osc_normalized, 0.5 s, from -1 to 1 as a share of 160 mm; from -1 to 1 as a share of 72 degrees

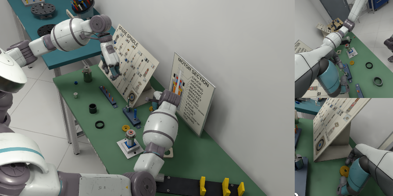R 822 136 -1, -18 17 -97, 62 79 2, 28, tips 24 24 133, 25 92 135, 9 55 93. L 636 264 222, -1 0 -100, -5 100 0, 14, tips 24 -34 133, 26 -82 136, 9 -54 93. Base. Camera 162 -707 1143, 42 57 -70, 84 -54 7

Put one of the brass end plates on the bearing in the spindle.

[0.000, -0.001, 0.036, 0.000, 0.000, 0.000, 0.65, 0.001, 0.030, -0.001, 0.007, -0.030, -0.001, 0.000, 0.000, 0.000, 0.000, 0.000, 0.000, 0.000, 0.000, 0.000, 0.78, 0.000, 0.000, 0.000, 0.000, 0.000, 0.000, 0.000, 0.000, 0.000, 0.000, 0.000, 0.000]
